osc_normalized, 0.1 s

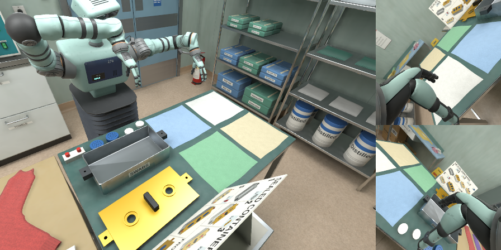R 405 29 1096, 0 0 -100, 100 0 0, 81, tips 13 -10 103, 18 89 104, 3 90 105. L 377 442 986, 0 0 -100, -100 0 0, 81, tips 13 10 103, 18 -89 104, 3 -90 105. Base. Camera 1149 -300 1517, -57 51 -65, 63 78 6

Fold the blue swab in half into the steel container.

[0.000, 0.000, 0.000, 0.000, 0.000, 0.000, -1.00, 0.000, 0.000, 0.000, 0.000, 0.000, 0.000, 0.000, 0.000, 0.000, 0.000, 0.000, 0.000, 0.000, 0.000, 0.000, -1.00, 0.000, 0.000, 0.000, 0.000, 0.000, 0.000, 0.000, 0.000, 0.000, 0.028, 0.100, 0.010]
